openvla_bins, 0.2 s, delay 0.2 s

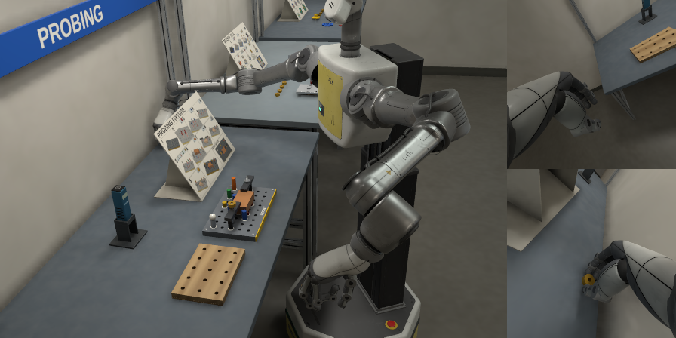R -393 -123 2291, -5 85 52, -44 45 -78, 19, tips 16 33 134, 26 69 135, 7 68 135, -11 44 64. L 152 265 1026, 5 87 48, 100 -4 -4, 33, tips 15 -26 134, 25 -75 136, 7 -75 135, -11 -44 71. Base. Camera 1000, -5 -87 -48

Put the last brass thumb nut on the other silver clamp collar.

128 124 125 128 130 129 11 128 128 128 128 128 128 128 128 128 128 128 128 128 128 128 128 128 128 80 128 128 128 128 128 128 128 128 128 128 128 128 128 128 128
